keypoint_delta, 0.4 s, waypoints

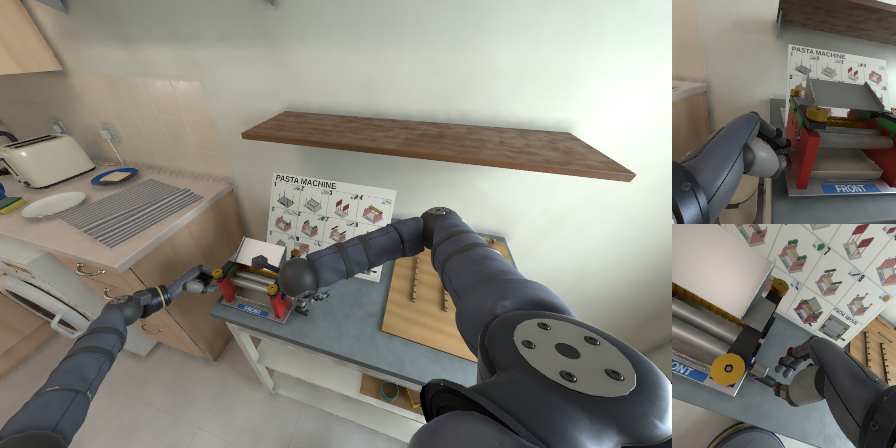R -81 551 346, -17 98 -12, 36 18 92, 12, tips 15 34 125, 24 61 126, 6 61 125, -10 40 66, -21 39 60. L -338 566 417, 77 61 19, -4 34 -94, 0, tips 15 -42 124, 23 -51 125, 6 -50 125, -10 -41 60, -21 -40 55. Base. Head -33 39. Camera 617, 0 63 78, 100 0 0

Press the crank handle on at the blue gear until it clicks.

R535506507436474496429478470t500509500i500489500m500492500l500500500 L500499500499502500499502500t500497499i499502499m501501499r500501500l500500500 B500500501 E505501
